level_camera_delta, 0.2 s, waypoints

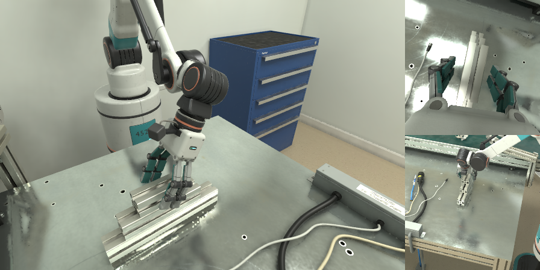R -95 381 369, -40 87 -29, -59 0 81, 86. Camera 505, 0 54 84, 100 0 0

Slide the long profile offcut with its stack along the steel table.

R509502507500500500500
